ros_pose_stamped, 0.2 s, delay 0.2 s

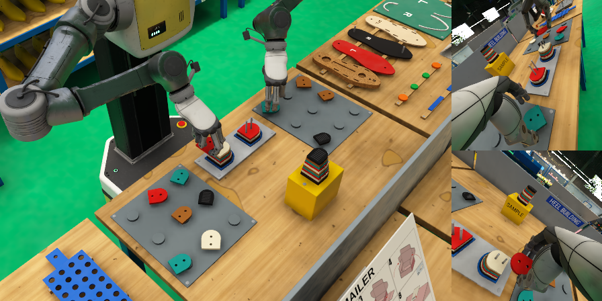R 540 -240 912, 0 0 -100, 100 0 0, 40, tips 14 22 134, 26 78 136, 7 77 135, -11 46 60. L 504 70 853, 0 0 -100, -72 69 0, 68, tips 12 -9 134, 26 -93 135, 7 -93 135, -11 -43 71. Base. Camera 1171 -839 1837, -46 49 -74, 73 68 0
right_pose: {position: {x: 0.5404, y: -0.2396, z: 0.9125}, orientation: {x: -0.707, y: -0.707, z: 0.001, w: 0.001}}
right_gripper: {position: 0.0396}
right_thumb: {thumb_x: 0.0138, thumb_y: 0.0215, thumb_z: 0.1339}
right_index: {index_x: 0.0259, index_y: 0.0775, index_z: 0.1356}
right_middle: {middle_x: 0.0066, middle_y: 0.0771, middle_z: 0.1351}
right_ring: {ring_x: -0.0108, ring_y: 0.0462, ring_z: 0.0602}
left_pose: {position: {x: 0.5042, y: 0.0704, z: 0.8532}, orientation: {x: -0.392, y: 0.920, z: -0.001, w: 0.001}}
left_gripper: {position: 0.0677}
left_thumb: {thumb_x: 0.0117, thumb_y: -0.0089, thumb_z: 0.1341}
left_index: {index_x: 0.0260, index_y: -0.0927, index_z: 0.1355}
left_middle: {middle_x: 0.0072, middle_y: -0.0930, middle_z: 0.1352}
left_ring: {ring_x: -0.0106, ring_y: -0.0433, ring_z: 0.0713}
base: {forward: 0.0000, left: 0.0000, turn_left: 0.000}

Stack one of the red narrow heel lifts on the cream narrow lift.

right_pose: {position: {x: 0.5404, y: -0.2341, z: 0.9117}, orientation: {x: -0.707, y: -0.707, z: 0.001, w: 0.001}}
right_gripper: {position: 0.0250}
right_thumb: {thumb_x: 0.0138, thumb_y: 0.0425, thumb_z: 0.1289}
right_index: {index_x: 0.0246, index_y: 0.0665, index_z: 0.1334}
right_middle: {middle_x: 0.0068, middle_y: 0.0682, middle_z: 0.1330}
right_ring: {ring_x: -0.0108, ring_y: 0.0458, ring_z: 0.0603}
left_pose: {position: {x: 0.5043, y: 0.0703, z: 0.8532}, orientation: {x: -0.392, y: 0.920, z: -0.001, w: 0.001}}
left_gripper: {position: 0.0682}
left_thumb: {thumb_x: 0.0120, thumb_y: -0.0089, thumb_z: 0.1342}
left_index: {index_x: 0.0260, index_y: -0.0928, index_z: 0.1355}
left_middle: {middle_x: 0.0072, middle_y: -0.0937, middle_z: 0.1352}
left_ring: {ring_x: -0.0106, ring_y: -0.0433, ring_z: 0.0714}
base: {forward: 0.0000, left: 0.0002, turn_left: 0.000}
